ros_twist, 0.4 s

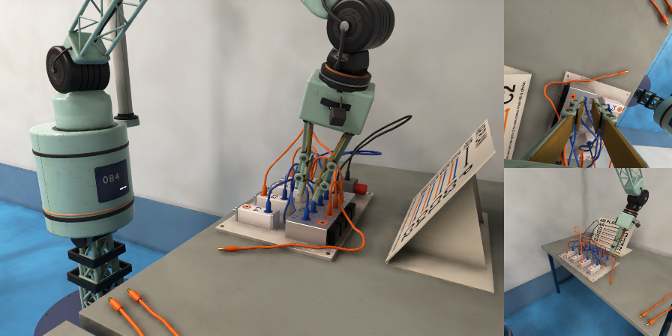R 823 -36 948, -28 18 -94, -94 -24 23, 20. Base. Camera 1077 -735 1208, -48 83 -29, 87 50 0

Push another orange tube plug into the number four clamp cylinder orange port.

twist: {linear: {x: -0.068, y: -0.045, z: 0.002}, angular: {x: -0.51, y: 0.09, z: -0.49}}
gripper: {position: 0.020}
cmd_vel: {linear: {x: 0.000, y: 0.000}, angular: {z: 0.000}}
